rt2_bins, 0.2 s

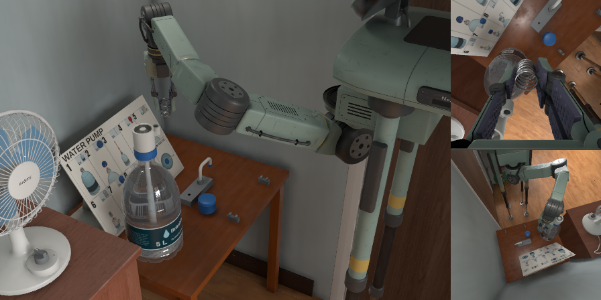R 719 93 408, 0 -1 -100, -72 -70 0, 28. Base. Camera -137 1087 1124, 46 -69 -56, -84 -55 -1

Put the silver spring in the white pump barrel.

0 119 162 157 129 128 117 206 128 128 128
